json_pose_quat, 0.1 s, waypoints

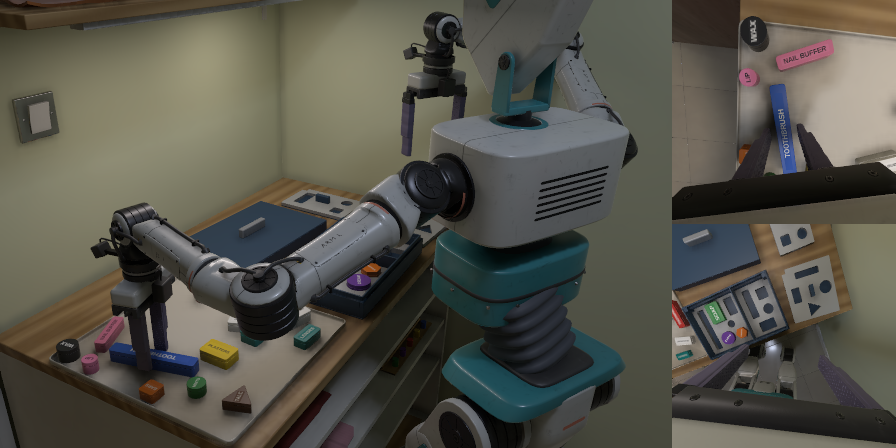R 367 -61 1094, 0 0 -100, 0 -100 0, 128. L 277 632 831, 0 0 -100, 70 -72 0, 48. Base. Camera -663 836 1523, 77 -48 -42, -52 -85 2
{"right": {"position": [0.367, -0.061, 1.094], "rotation": [0.000, -1.000, 0.000, 0.000], "gripper": 0.128}, "left": {"position": [0.277, 0.632, 0.831], "rotation": [0.000, 0.926, 0.377, -0.001], "gripper": 0.048}, "base": [0.000, 0.000, 0.000]}

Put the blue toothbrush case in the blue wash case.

{"right": {"position": [0.368, -0.060, 1.094]}, "left": {"rotation": [0.001, 0.926, 0.378, 0.004], "gripper": 0.022}, "base": [0.000, 0.001, -0.001]}
